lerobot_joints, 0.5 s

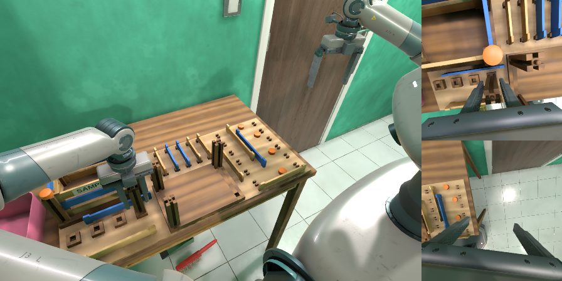R joints 106 72 -81 102 -80 112 -126, 506 -499 264, 0 0 -100, -37 -93 0, 128. L joints 112 49 -119 119 96 -73 60, 525 265 83, 0 0 -100, -9 -100 0, 46. Torso joints 629. Camera 61 303 713, 62 -40 -68, -54 -84 1
{"right_j1.pos": 105.7, "right_j2.pos": 72.2, "right_j3.pos": -81.0, "right_j4.pos": 102.3, "right_j5.pos": -79.6, "right_j6.pos": 112.2, "right_j7.pos": -126.0, "right_grip.pos": 100, "left_j1.pos": 111.7, "left_j2.pos": 49.1, "left_j3.pos": -119.0, "left_j4.pos": 119.1, "left_j5.pos": 96.3, "left_j6.pos": -72.6, "left_j7.pos": 60.1, "left_grip.pos": 36, "t1.pos": 628.5}

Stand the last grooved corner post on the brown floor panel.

{"right_j1.pos": 105.7, "right_j2.pos": 72.2, "right_j3.pos": -81.0, "right_j4.pos": 102.3, "right_j5.pos": -79.6, "right_j6.pos": 112.2, "right_j7.pos": -126.0, "right_grip.pos": 100, "left_j1.pos": 111.6, "left_j2.pos": 49.0, "left_j3.pos": -119.0, "left_j4.pos": 119.0, "left_j5.pos": 96.3, "left_j6.pos": -72.6, "left_j7.pos": 60.2, "left_grip.pos": 0, "t1.pos": 628.5}
